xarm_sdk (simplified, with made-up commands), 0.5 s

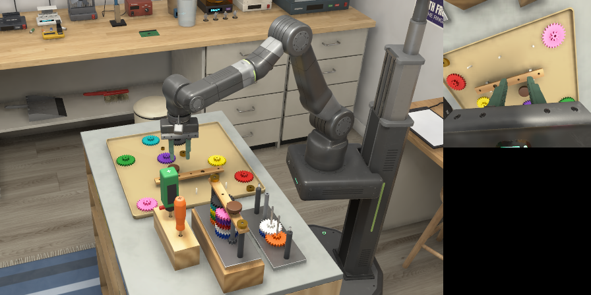R 586 219 136, -1 0 -100, 100 1 -1, 36. Base. Camera 657 1629 1084, -12 -83 -55, -99 12 3
arm.set_servo_cartesian([586.2, 219.2, 136.0, -179.7, -0.1, 90.7])
arm.set_gripper_position(282)
base.move(0.0, 0.0, 0.0)

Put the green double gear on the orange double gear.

arm.set_servo_cartesian([673.5, 133.4, 108.9, -179.6, -0.2, 89.8])
base.move(0.0, 0.1, 0.0)
